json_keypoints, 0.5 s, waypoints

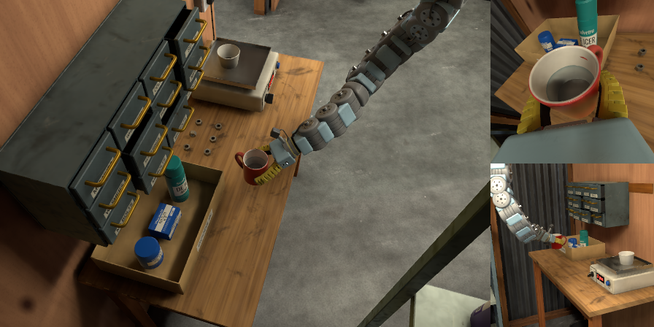R 450 -400 161, 49 -73 -47, -83 -55 0, 73. Base. Camera 1142 -219 1222, -55 -16 -82, -27 96 -1
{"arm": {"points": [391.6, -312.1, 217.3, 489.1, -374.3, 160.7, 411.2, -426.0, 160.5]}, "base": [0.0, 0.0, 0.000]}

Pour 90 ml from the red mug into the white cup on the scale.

{"arm": {"points": [306.5, -349.8, 232.0, 374.7, -439.9, 175.4, 298.6, -462.9, 176.0]}, "base": [-0.5, 0.0, 0.000]}
